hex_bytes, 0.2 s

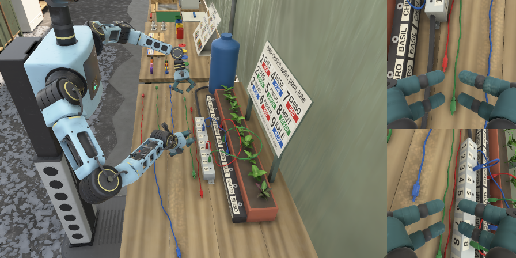R -12 842 921, 37 67 64, 78 -60 19, 17, tips 19 -17 109, 19 17 109, -19 17 109, -19 -17 109. L -16 843 1324, 22 88 -42, -97 16 -17, 17, tips 19 16 109, 19 -17 109, -19 -17 109, -19 17 109. Base. Camera 926, 2 63 77, 100 -3 0

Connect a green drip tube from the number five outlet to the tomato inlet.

7C977C895A3E674781D88800800800800800800800800800800800800707812868768677843D92800800800800800800800800800800800800800800800
